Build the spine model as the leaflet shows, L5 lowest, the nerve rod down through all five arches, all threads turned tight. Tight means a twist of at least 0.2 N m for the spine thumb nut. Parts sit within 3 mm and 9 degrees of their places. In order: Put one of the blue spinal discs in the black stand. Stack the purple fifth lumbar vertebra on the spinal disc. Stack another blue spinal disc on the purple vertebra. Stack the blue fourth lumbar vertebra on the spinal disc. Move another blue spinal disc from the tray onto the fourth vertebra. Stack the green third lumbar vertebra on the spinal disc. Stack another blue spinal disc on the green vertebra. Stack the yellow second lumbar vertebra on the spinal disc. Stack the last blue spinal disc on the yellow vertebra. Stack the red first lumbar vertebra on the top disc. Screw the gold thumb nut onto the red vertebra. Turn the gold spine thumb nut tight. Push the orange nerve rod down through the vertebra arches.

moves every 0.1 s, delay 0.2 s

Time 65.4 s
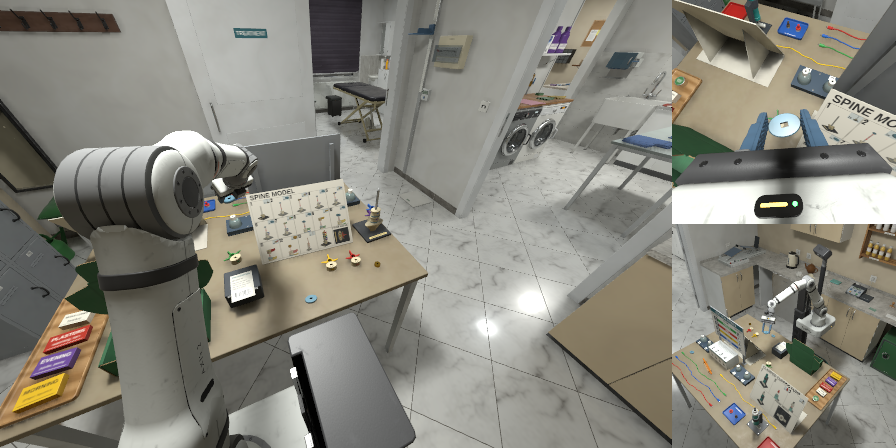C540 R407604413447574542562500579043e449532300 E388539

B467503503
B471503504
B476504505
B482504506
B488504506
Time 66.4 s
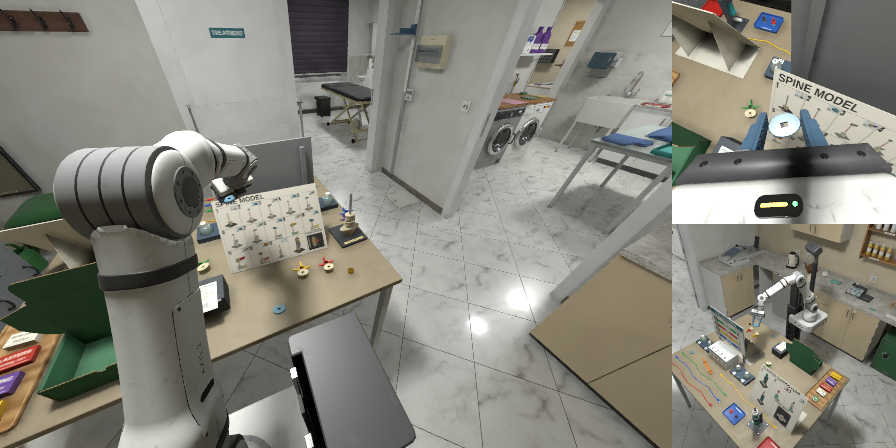C540 R408604413447574542562500579043e449532300 E388539

R502500500 B501504451
B501504437
R502500501 B501504424
R501500501500501500500 B500505411
B500506402
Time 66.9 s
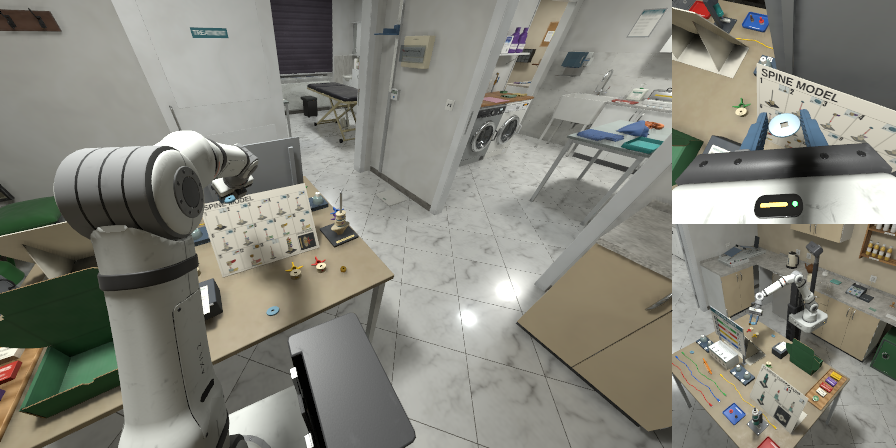C540 R408604413447574542562500579043e449532300 E388539

R501500500 B500507392
B501508385
R501500500 B501510380
B500511376
R500500500 B499513370
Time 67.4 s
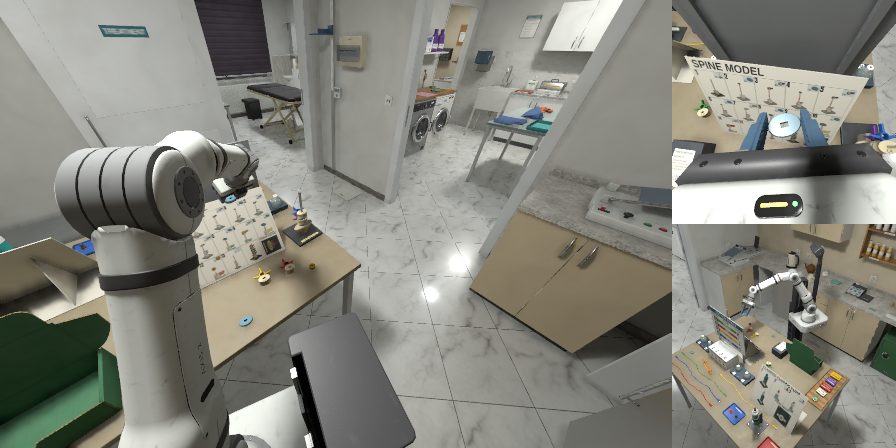C540 R409604413448574542562500578043e449532300 E388539

B498515370
B499513374
B500515378
B496521395
R505496497 B497519409
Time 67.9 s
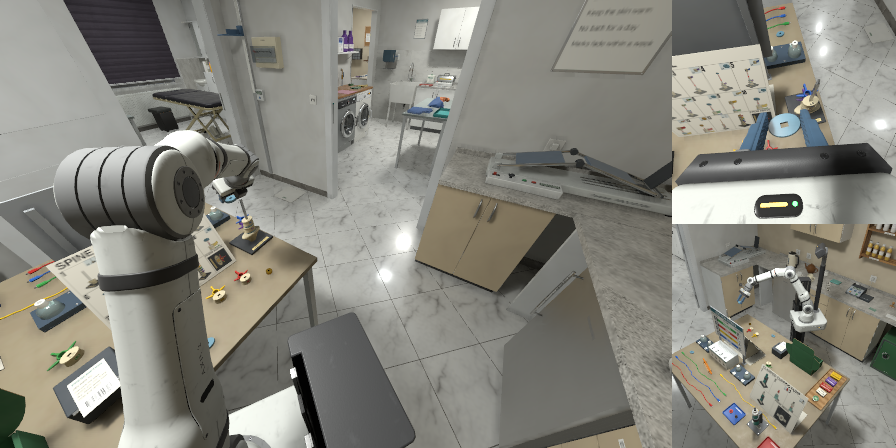C540 R409603413448574542562500578043e449532301 E388539

B500518415
B498523433
R503497497 B499524446
B501524452
B501526464
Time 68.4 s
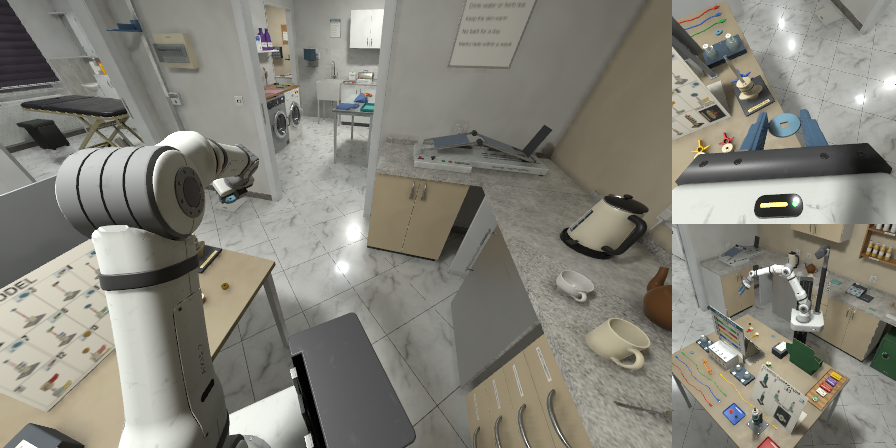C540 R409604413448574542562500578043e450532300 E388539

R500500499 B501527478
hold
R496501500
hold
hold
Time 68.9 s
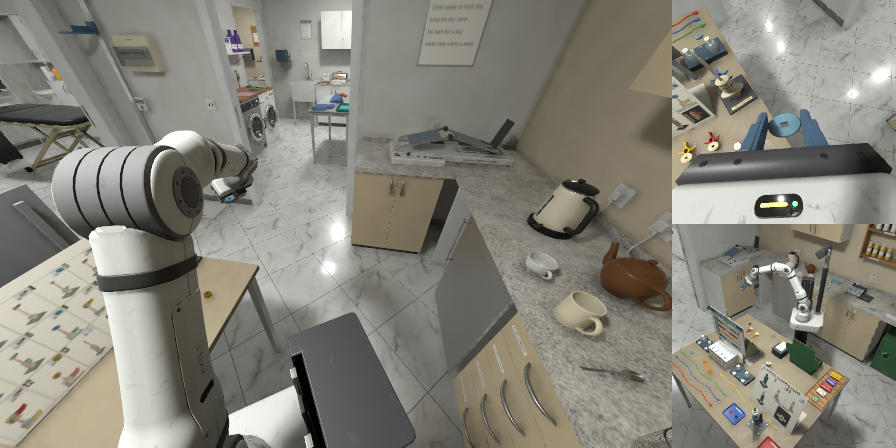C540 R408604412448574542562500578043e449532300 E388539

hold
hold
hold
B500500500
E510500
